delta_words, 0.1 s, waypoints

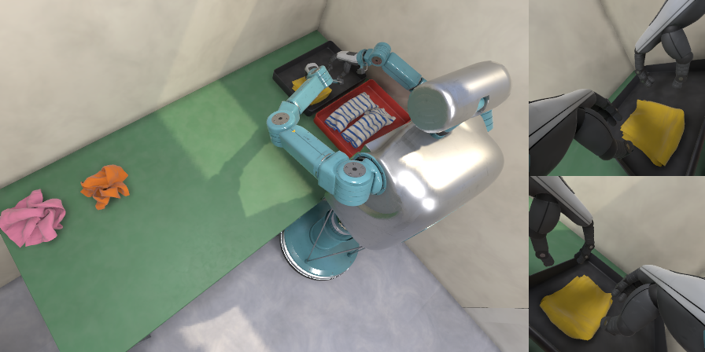R 448 1007 957, -17 98 -4, -67 -9 73, 41, tips 15 19 124, 21 74 125, 4 74 125. L 336 1007 890, 15 98 15, 22 12 -97, 40, tips 15 -19 124, 21 -74 125, 4 -74 125. Base. Camera 1939, 12 91 39, 99 -13 0

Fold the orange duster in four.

R open 1t500501500m500500500 L away 1 open 1t500500500i500499500m500500500 B495537505
